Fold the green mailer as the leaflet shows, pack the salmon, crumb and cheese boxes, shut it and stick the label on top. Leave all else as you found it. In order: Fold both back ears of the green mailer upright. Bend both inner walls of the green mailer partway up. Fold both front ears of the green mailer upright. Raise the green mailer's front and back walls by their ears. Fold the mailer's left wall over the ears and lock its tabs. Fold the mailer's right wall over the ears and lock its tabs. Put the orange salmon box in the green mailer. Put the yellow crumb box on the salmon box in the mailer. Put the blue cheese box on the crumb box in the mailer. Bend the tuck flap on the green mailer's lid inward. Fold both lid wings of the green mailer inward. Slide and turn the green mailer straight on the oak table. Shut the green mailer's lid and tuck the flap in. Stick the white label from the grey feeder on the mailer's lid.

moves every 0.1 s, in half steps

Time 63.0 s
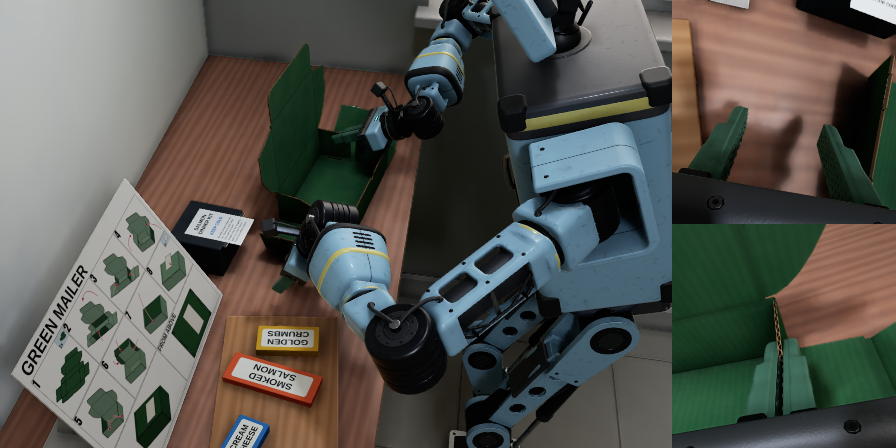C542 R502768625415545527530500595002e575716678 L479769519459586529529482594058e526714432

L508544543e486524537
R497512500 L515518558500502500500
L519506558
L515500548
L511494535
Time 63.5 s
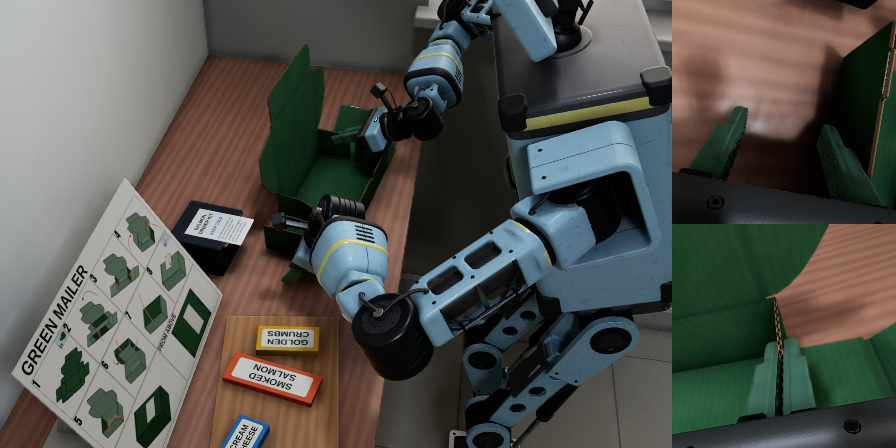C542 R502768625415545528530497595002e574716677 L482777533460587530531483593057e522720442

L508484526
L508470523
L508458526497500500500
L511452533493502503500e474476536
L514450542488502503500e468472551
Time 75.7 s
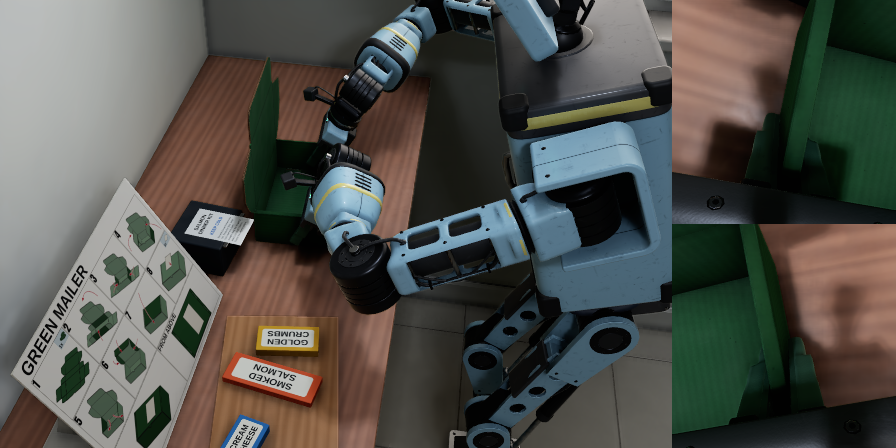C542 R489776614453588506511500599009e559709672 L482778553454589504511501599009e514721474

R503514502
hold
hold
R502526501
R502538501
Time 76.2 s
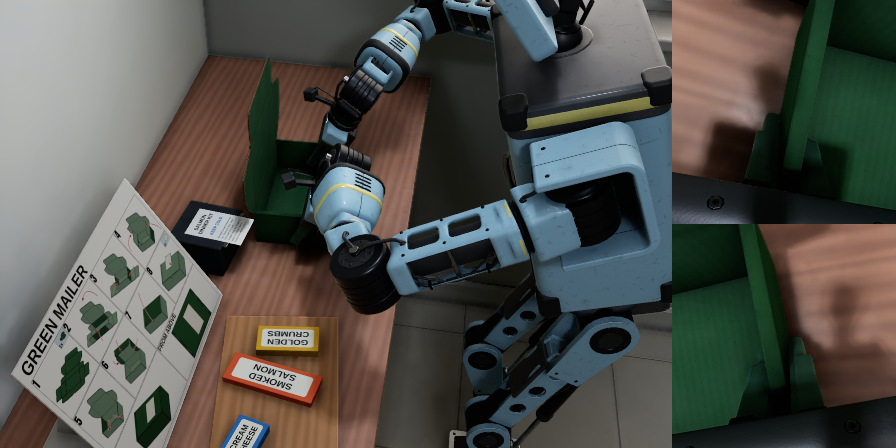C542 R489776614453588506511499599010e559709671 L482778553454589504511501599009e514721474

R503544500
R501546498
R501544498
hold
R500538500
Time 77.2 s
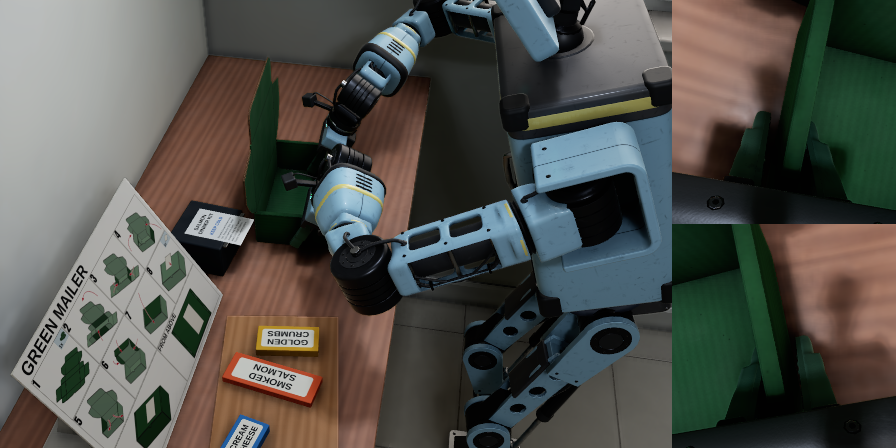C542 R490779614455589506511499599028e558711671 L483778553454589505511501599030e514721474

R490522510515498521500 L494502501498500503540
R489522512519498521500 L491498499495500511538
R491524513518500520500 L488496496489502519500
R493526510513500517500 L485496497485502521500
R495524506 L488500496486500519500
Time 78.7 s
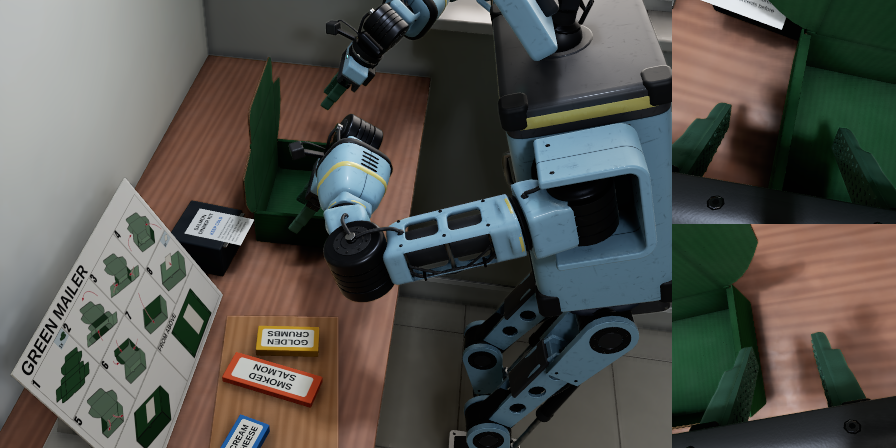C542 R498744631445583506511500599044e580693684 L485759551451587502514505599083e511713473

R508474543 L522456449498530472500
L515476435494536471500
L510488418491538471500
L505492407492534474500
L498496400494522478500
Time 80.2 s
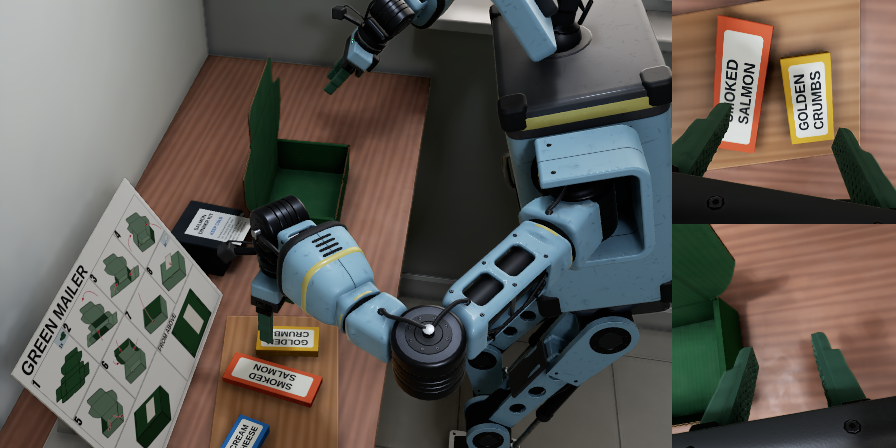C542 R499740637443582506511500599044e586691686 L478755476496600500536501593083e533702420

L483540424497492493500e520498482
L490558453498496496500
L496568482498498499500
L498548499
hold
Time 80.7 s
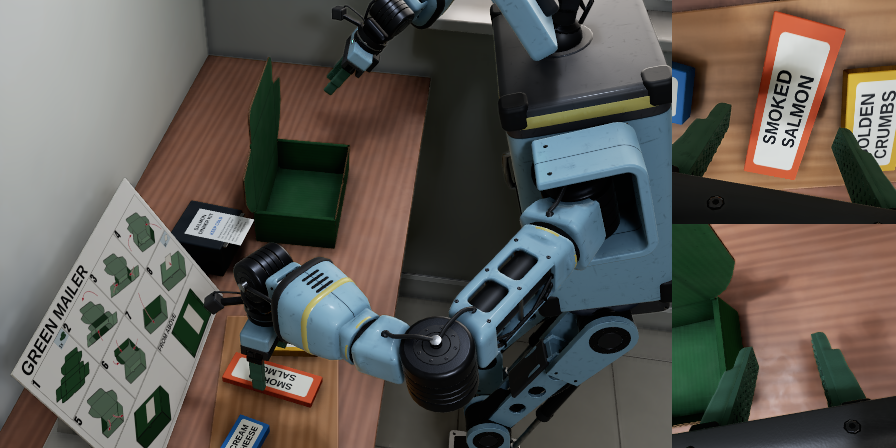C542 R499740637443582506511500599044e586691686 L476769465500600499532501595083e536705418

hold
hold
L503516500500500500489
L503534500
L503542500501502498500
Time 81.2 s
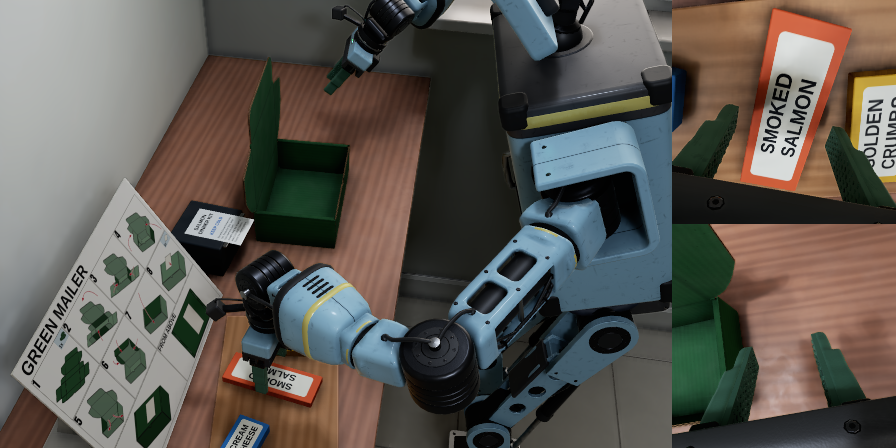C542 R499740637443582506511500599044e586691686 L477773465500600499532501595072e536706418

L503536500
L501522498502500501500
hold
L500500500
hold
L500500500500500500497
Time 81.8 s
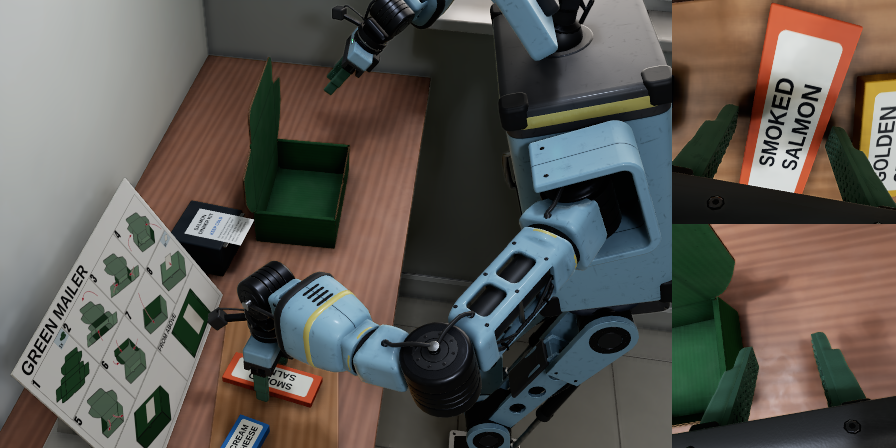C542 R499740637443582506511500599044e586691686 L477777465500600500532500595072e537708418

L500502500500500500496
L500502500500500500497
L500504500
L500504500500500500497
hold
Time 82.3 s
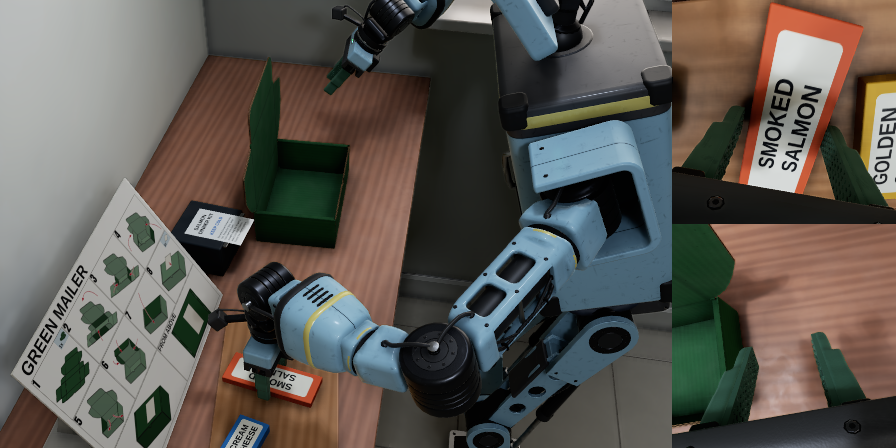C542 R499740637443582506511500599044e586691686 L477778465500600500532500595063e537708418

L500502500500500500497
L500502500
L500504500500500500497
hold
L500502500500500500497
hold
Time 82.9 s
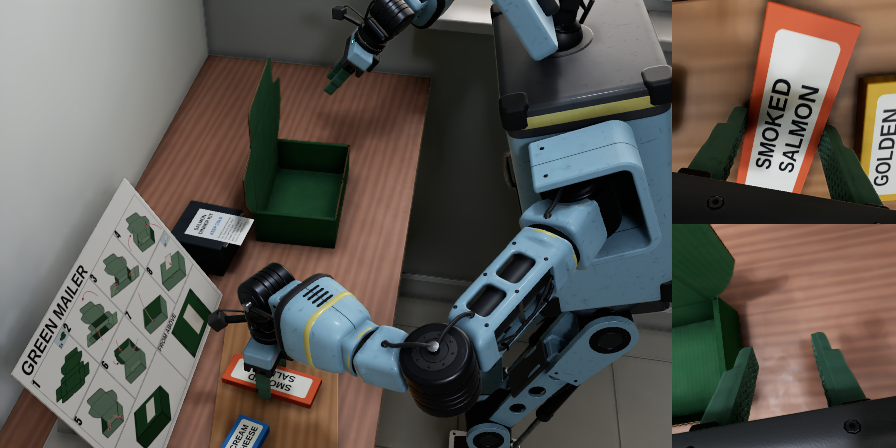C542 R499740637443582506511500599044e586691686 L477778465499600500532500595057e537709418

hold
L500464500
L500424503
L501400513500506500500
L508406526498516499500e487464501
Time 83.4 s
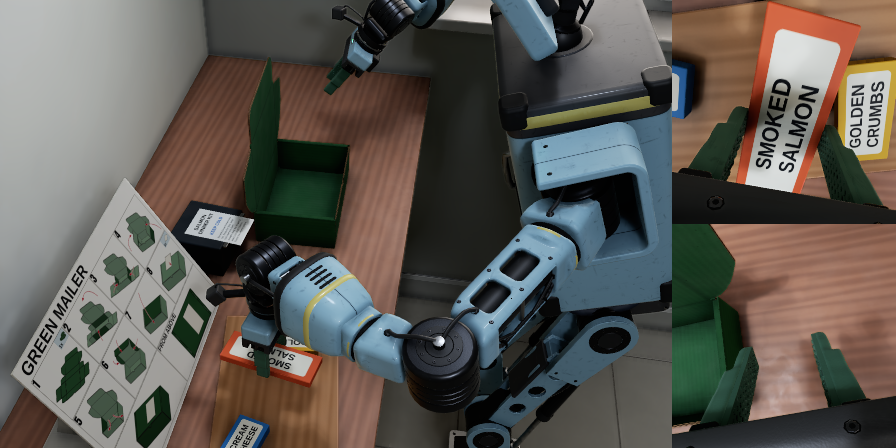C542 R499740637443582506511500599044e586691686 L477762467499600500536500593057e536704417

L510430551500530500500e479474512
L513460574501542498500e467490528
L515482585501548498500e463500537
L517494586498550499500e462504542
L515498585500550500500e462504546
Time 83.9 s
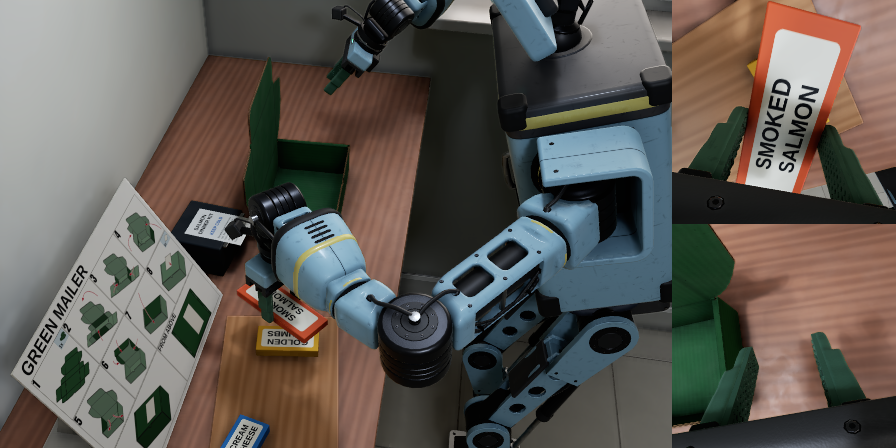C542 R499740637443582506511500599044e586691686 L481754487500600500570500571057e528701425

L515500585500550500500
L515498585500548500500
L514496587500548500500
L514498587500550500500
L516498588500550500500
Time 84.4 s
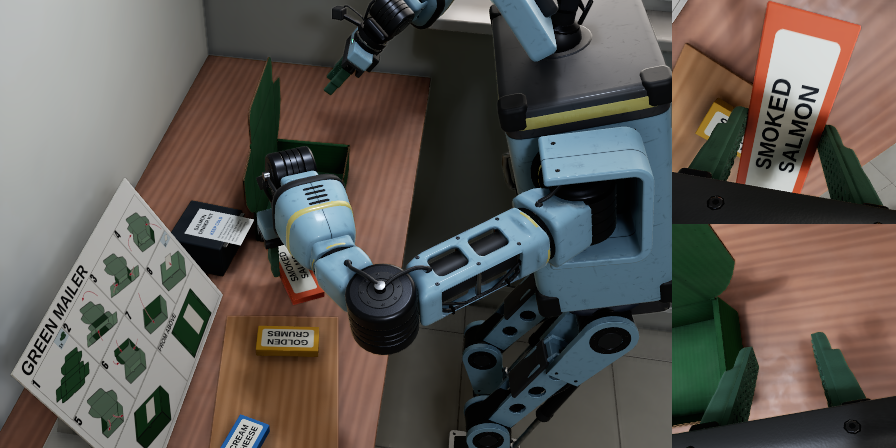C542 R499740637443582506511500599044e586691686 L485754510500600500595500532057e518703439

L517498589500548500500
L515498592502548501500e470494572
L513498598502544501500
L511498604500536500500
L507500606500524500500
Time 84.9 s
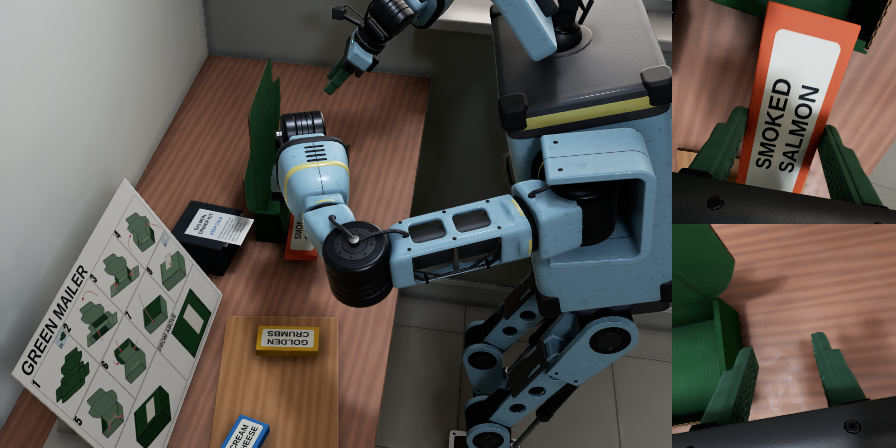C542 R499740637443582506511500599044e586691686 L488754537500600500600500494057e510702461

L503498608500516500500
L500500609
L499500608
L496500608502500501500e507488606
L497502606e513486608
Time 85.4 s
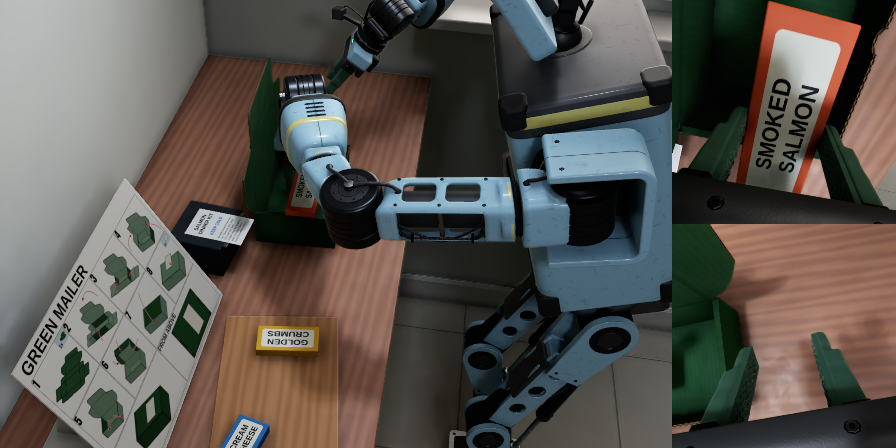C542 R499740637443582506511500599044e586691686 L488753566500600500599500488057e509701490

L497512604
L496532594
L495562561
L495590528
L493590507
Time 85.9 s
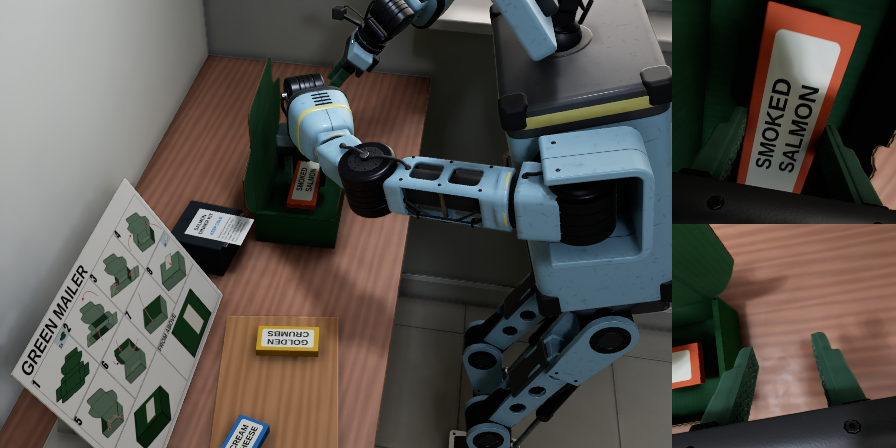C542 R499740637443582506511500599044e586691686 L487769583500600500599500488057e517706512

L494576501
L498556499
L498538499
L500518500
L500506500
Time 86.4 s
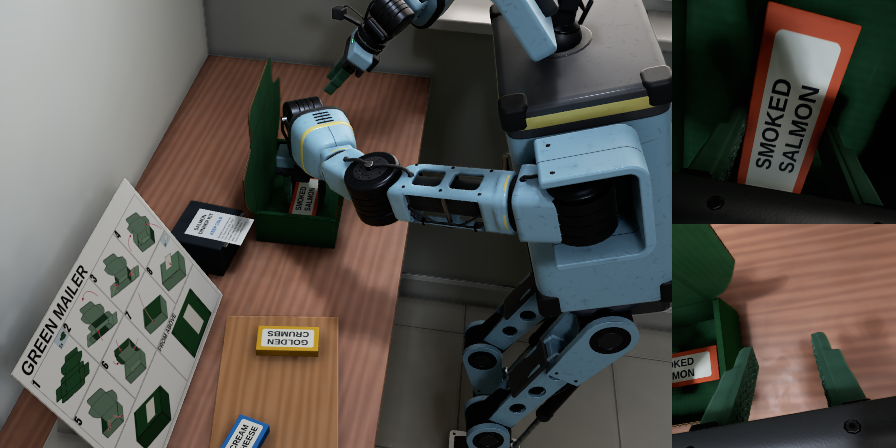C542 R499740637443582506511500599044e586691686 L486779583500600500599500488057e520712515

hold
hold
L500502500500500500526
hold
hold
hold
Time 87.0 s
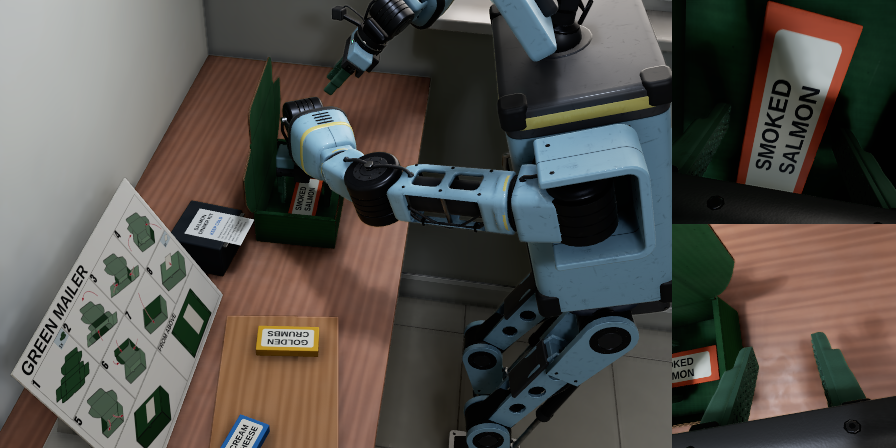C542 R499740637443582506511500599044e586691686 L486780583500600500599500488083e520712515

hold
hold
L501480498
L501444498e484468488
L501414498e479452485
L502400497e480450483
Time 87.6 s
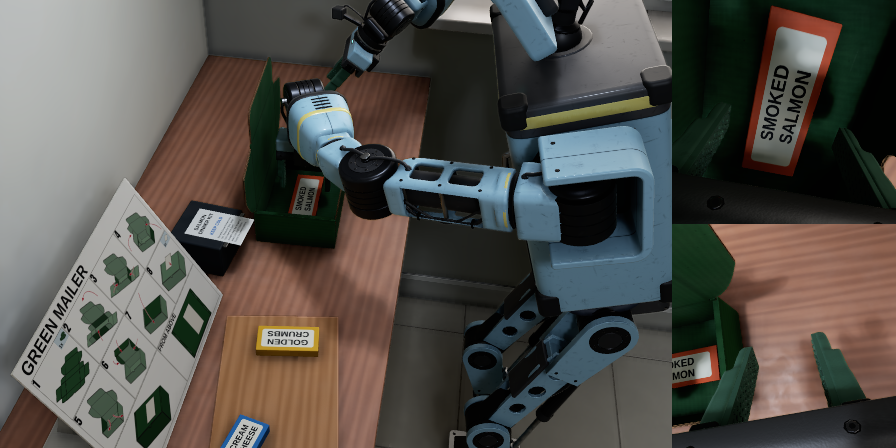C542 R499740637443582506511500599044e586691686 L487766583499600500599501488083e517706513

L506412475e475462462
L503436441e468476428
L502466412e467492402
L503484396
L503494394
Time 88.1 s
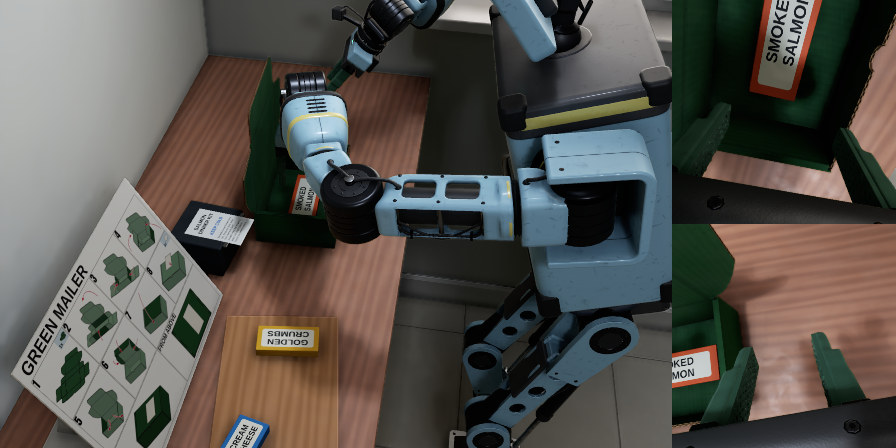C542 R499741637443582506511500599044e586692686 L488754566499600500599501489083e509701492

L503498394
L501502392498496499500
L501502392498492499500e505500397
L499500396498480499500
L497502402500466500500
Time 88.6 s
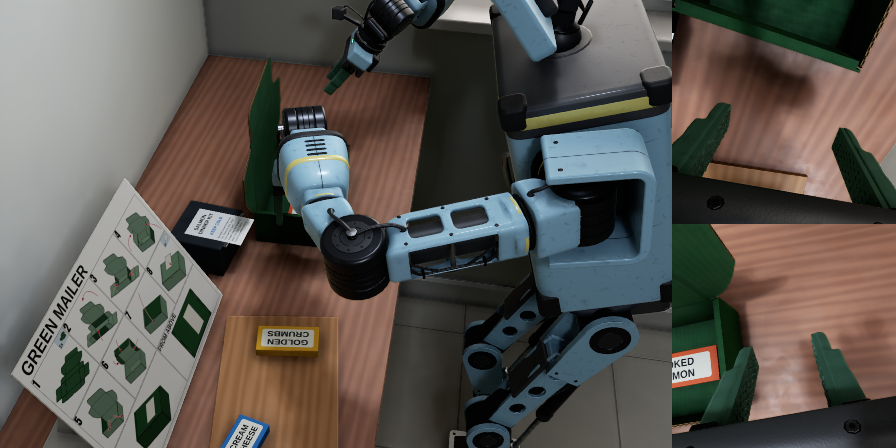C542 R499740637443582506511500599044e586691686 L488753535499600500600501500083e510702464

L496504413501458498500
L494504426500454497500
L493504441498452499500
L493506448500450500500
L494506451500452500500
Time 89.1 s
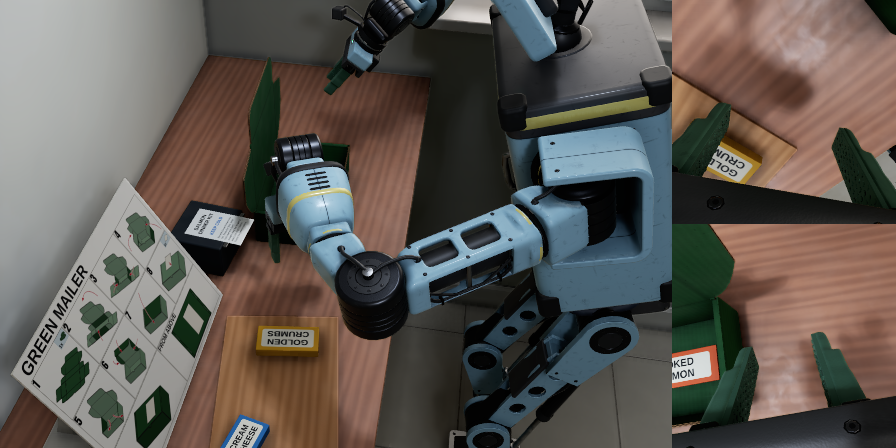C542 R499740637443582506511500599044e586691686 L486755517500600500590500543083e515704447

L494506451498452499500e517498463
L492504453500452500500e516496465
L491504454500452500500
L494506454500452500500
L494504454500452500500
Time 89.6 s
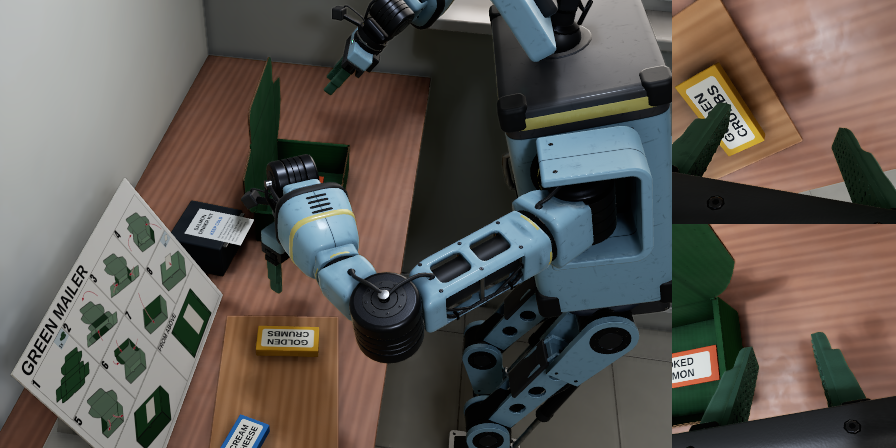C542 R499740637443582506511500599044e586692686 L485756506500600500566500575083e520705437

L494506454500454500500
L492504453500452500500
L492504453500452500500
L494506454500452500500
L494514454500452500500
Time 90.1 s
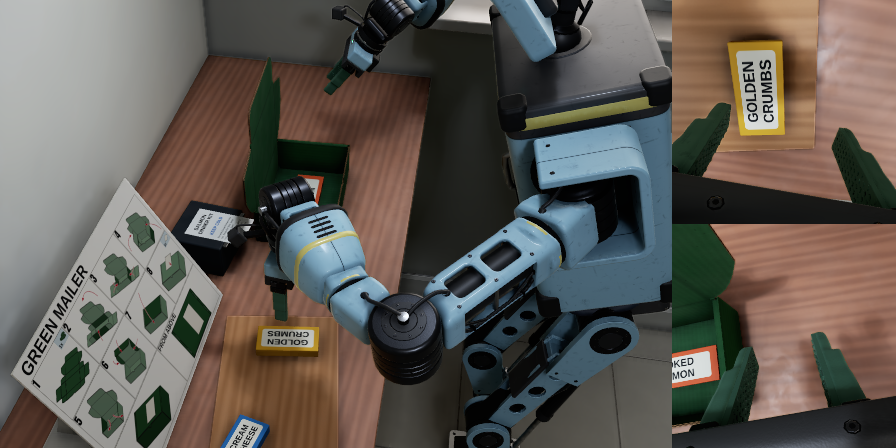C542 R499740637443582506511500599044e586692686 L483758492500600500522500598083e526706429

L493528455500454500500e520502475
L495548466500466500500
L497564483500482500500
L499558494
L500528500
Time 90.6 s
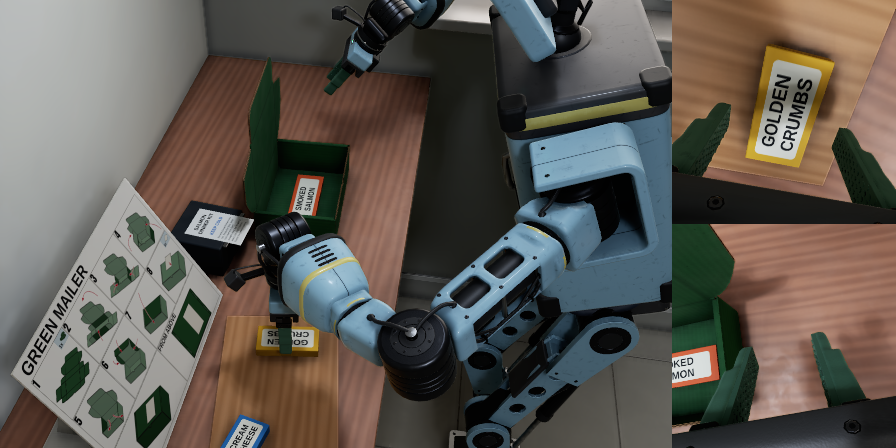C542 R499740637443582506511500599044e586692686 L482770486500600500501500600083e530709425

hold
L500500500
L500500500
L500508500500500500497
L501520498500500500496
L502528497500500500497
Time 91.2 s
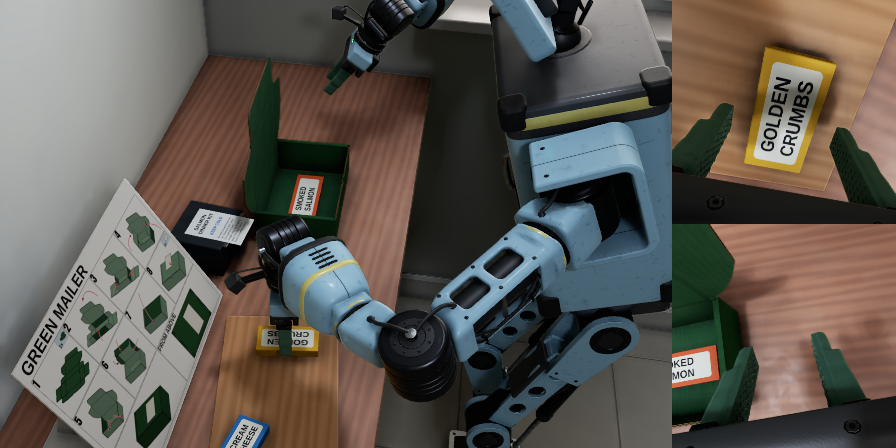C542 R499740637443582506511500599044e586692686 L482772486500600500501500600079e530711426

L501530498
L503524500500500500497
L502512501
L500502500500500500497
L500500500
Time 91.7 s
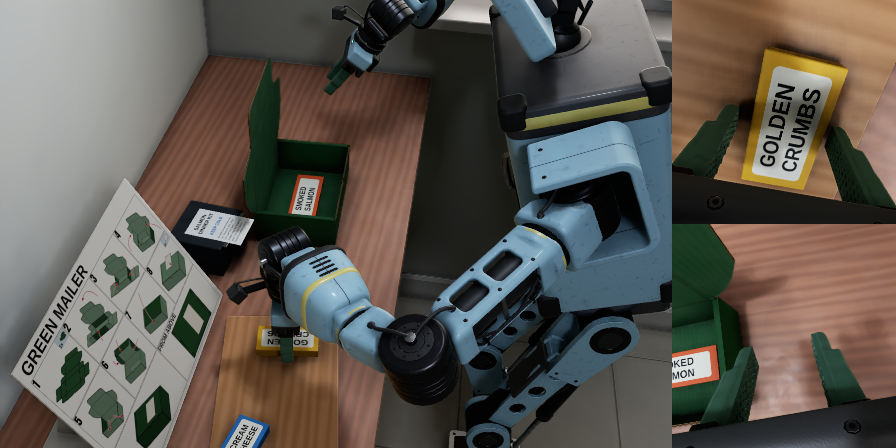C542 R499740637443582506511500599044e586692686 L483777485500600500501500600071e531713426

L500500500500500500497
hold
L500502500500500500497
hold
L500502500500500500497
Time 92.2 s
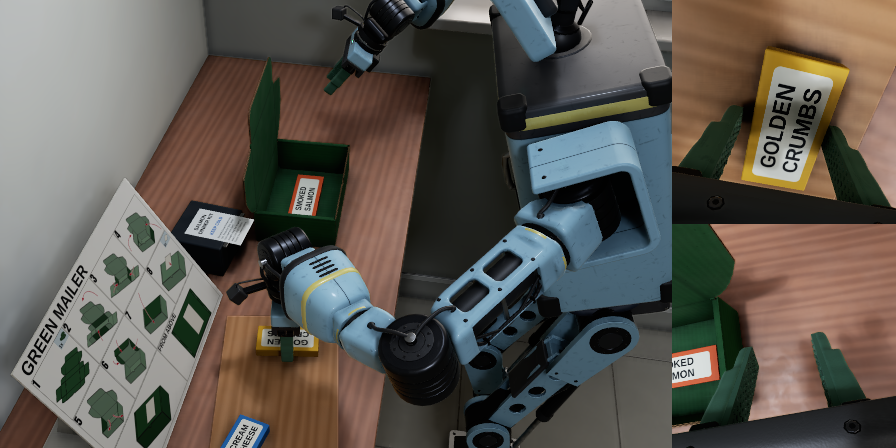C542 R499740637443582506511500599044e586692686 L483777485500600500501500600065e531713426

L499502502
L500504500500500500497
L500504500
L500504500500500500497
hold
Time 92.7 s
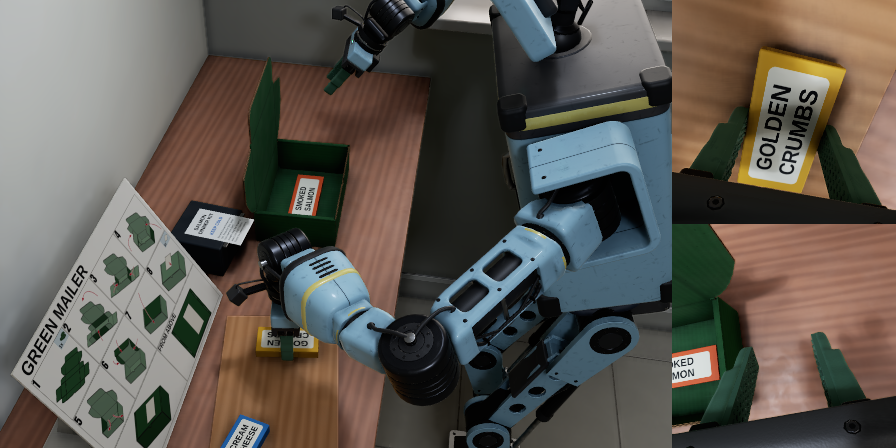C542 R499740637443582506511500599044e586692686 L483778485500600500501500600056e531713426

L500500500500500500497
hold
hold
L500462500
L502424501500502500500
L501404508500510500500e490458497
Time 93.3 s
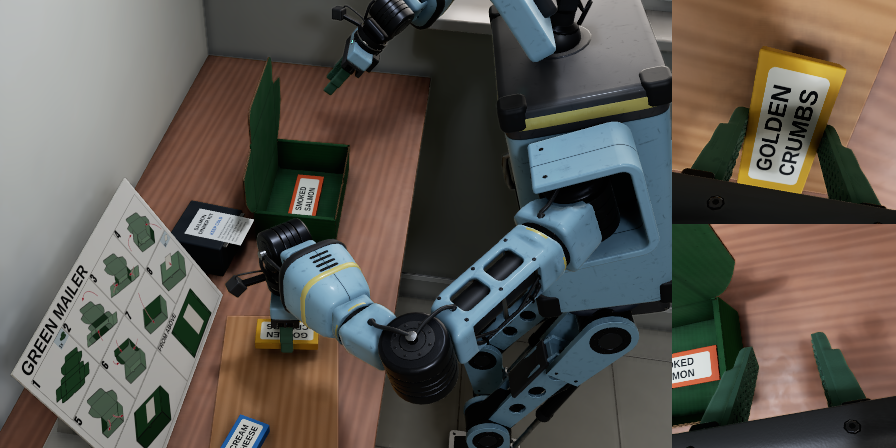C542 R499740637443582506511500599044e586692686 L482773485500600500501500600055e530710425

L503410520498520499500e484460505
L505430534500534500500e478472516
L508460543500544500500e475486524
L506480546500548500500
L505490548500548500500
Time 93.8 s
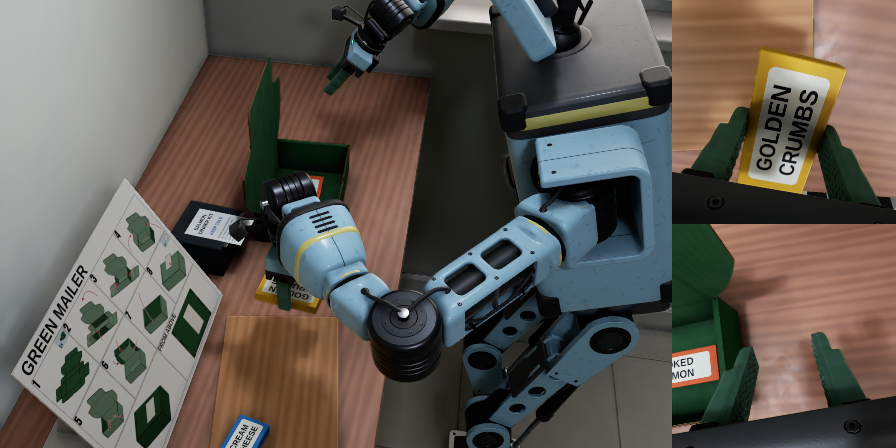C542 R499741637443582506511500599044e586692686 L484755495499600500533500594055e525704429

L505496548500548500500
L505498548500548500500
L508498547500548500500
L508498547500548500500
L506498546500548500500
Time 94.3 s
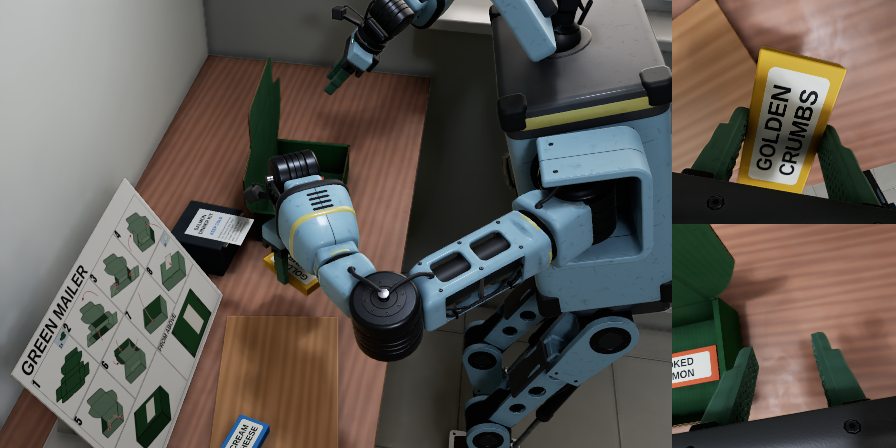C542 R499740637443582506511500599044e586692686 L485754508500600500571500570055e519704438

L506498549500550500500
L506498549500548500500e480492538
L505498548500548500500e482490539
L505498551500548500500
L507498555500548500500
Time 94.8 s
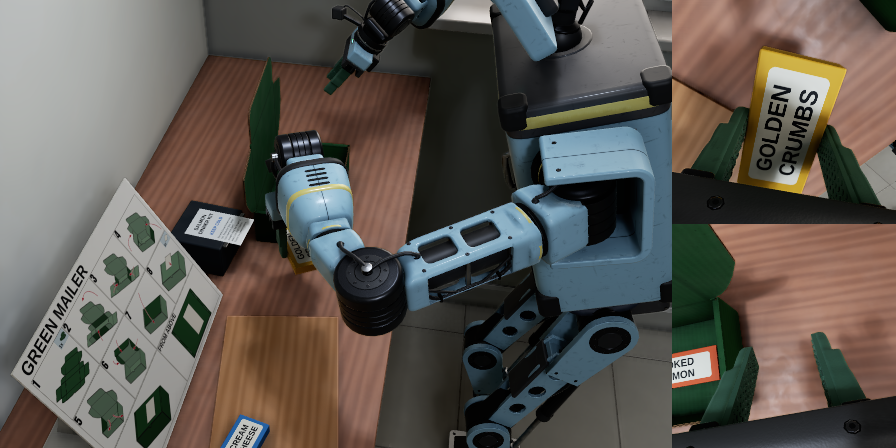C542 R499740637443582506511500599044e586691686 L487754521500600500595500531055e514703449

L506498564500548500500
L505498575500546500500
L504500590500540500500
L503500601500532500500
L502500607502518501500e488492602
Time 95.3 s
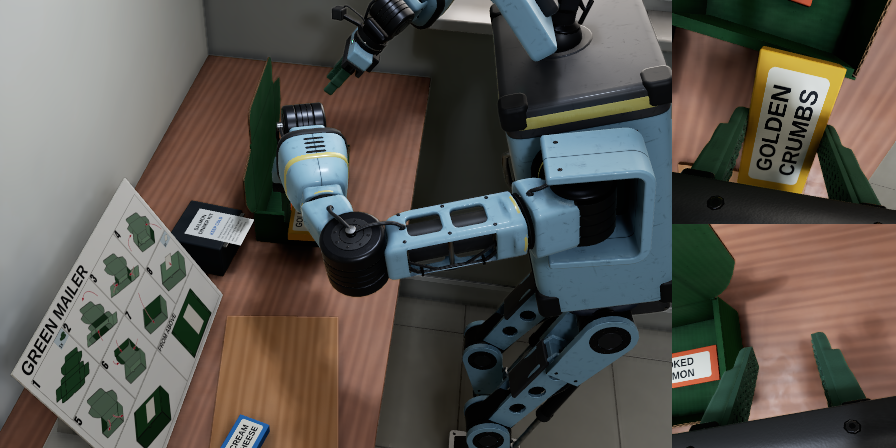C542 R499740637443582506511500599044e586691686 L488754540500600500600500494055e509703469

L499500608502506501500e494490604
L497500606
L497500606
L497504606
L497514599
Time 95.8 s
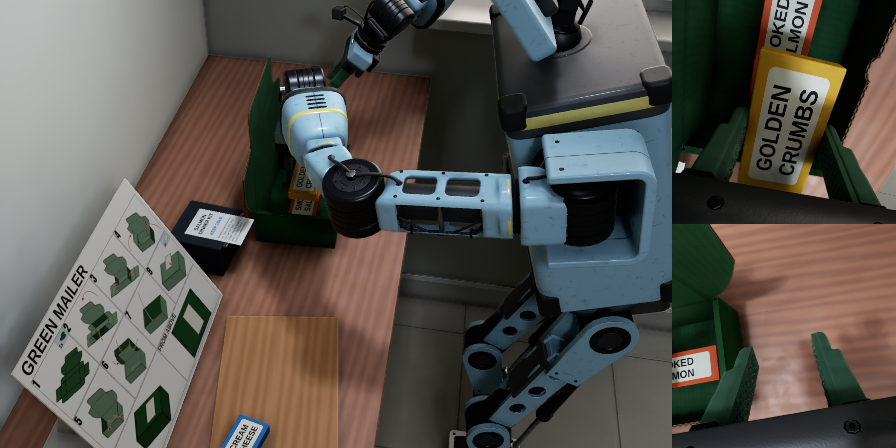C542 R499740637443582506511500599044e586691686 L487754572500600500599500489055e511701499

L496546574
L494576545
L493584520
L495574504
L497556498e508520506
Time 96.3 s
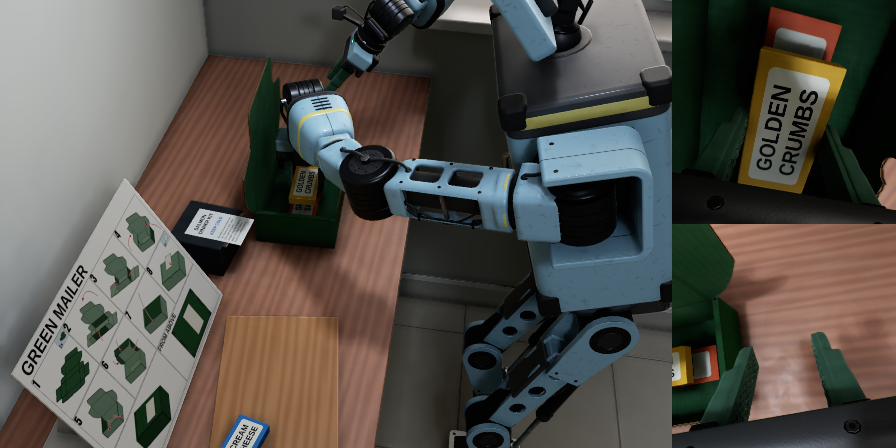C542 R499740637443582506511500599044e586691686 L486771583500600500599500489055e518708513

L498538499
L498518499
hold
hold
hold
